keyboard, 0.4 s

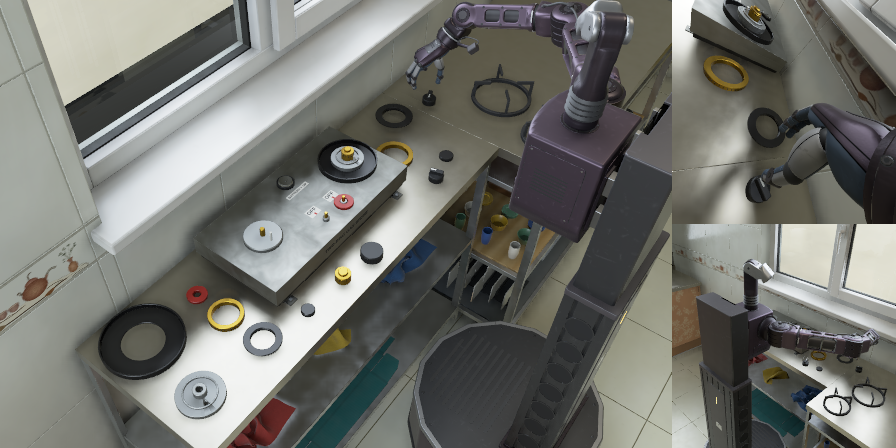R 241 1144 1550, 0 100 -1, -97 0 -24, 55, tips 13 5 104, 20 73 105, 5 73 105, -8 34 55, -18 33 50. Base. Camera 1232, 0 74 67, 100 0 0

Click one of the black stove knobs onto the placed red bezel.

> d16 f41 w30 x1
